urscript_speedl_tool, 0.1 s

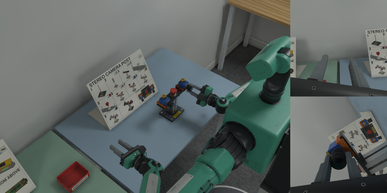R 249 1270 1310, -76 0 65, -29 90 -34, 29. L -130 1174 850, -76 0 65, 63 28 73, 44. Base. Camera 1444, 0 71 70, 100 0 0

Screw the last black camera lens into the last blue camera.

speedl(in_tool([0.000, -0.005, -0.004, 0.01, -0.01, 1.99]), a=5) # right
rq_move(210) # right
speedl(in_tool([-0.001, -0.003, 0.001, 0.00, 0.00, 0.00]), a=5) # left
rq_move(153) # left
set_base([0.000, 0.000, 0.00])
